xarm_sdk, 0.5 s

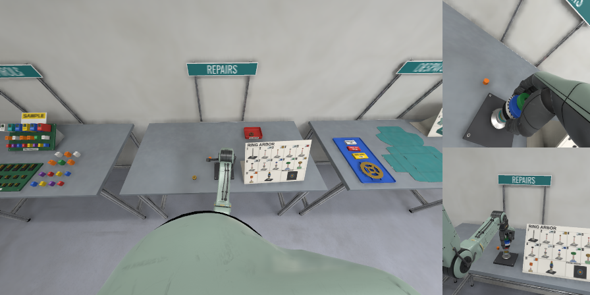R 617 -213 123, 0 0 -100, 91 -42 0, 45, tips 19 22 149, 31 87 150, 8 86 150, -13 52 68. Base. Head -18 51. Camera 102 -24 954, 60 -20 -78, -31 -95 0
arm.set_servo_cartesian([616.6, -213.3, 123.0, -179.8, 0.0, 65.3])
arm.set_gripper_position(335)
arm.move_thumb(18.8, 22.2, 148.8)
arm.move_index(31.4, 87.3, 150.0)
arm.move_middle(8.1, 86.1, 149.7)
arm.move_ring(-13.5, 51.8, 67.5)
base.move(0.0, 0.0, 0.0)
head.move(-18.1, 51.0)

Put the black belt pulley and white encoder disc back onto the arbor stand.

arm.set_servo_cartesian([616.7, -212.8, 123.5, -179.8, 0.0, 65.3])
arm.set_gripper_position(486)
arm.move_thumb(19.5, 10.9, 148.9)
arm.move_index(31.4, 98.5, 150.0)
arm.move_middle(8.1, 99.5, 149.8)
arm.move_ring(-13.5, 50.7, 73.6)
base.move(-0.1, 0.0, 0.0)
